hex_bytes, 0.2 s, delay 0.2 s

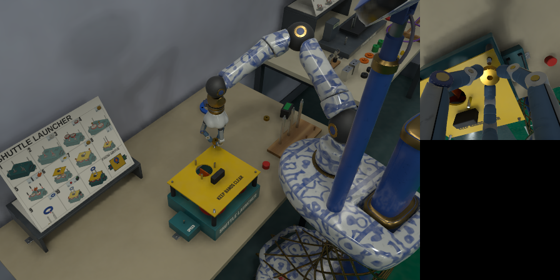R 22 1088 1114, 0 100 1, 100 0 -10, 22, tips 0 -19 147, 16 10 146, -17 10 146. Base. Camera 2022, 0 70 71, 100 0 0

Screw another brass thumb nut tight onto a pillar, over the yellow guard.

800800800800800800F32800800800800800800800800800800800800
